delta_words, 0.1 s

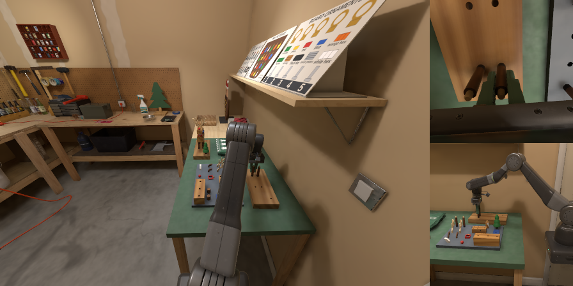R 252 606 753, 1 100 0, -100 1 2, 15. Base. Camera 693, 0 47 88, 100 0 0

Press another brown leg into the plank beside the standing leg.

R left 1 down 8 close 15 B500500500
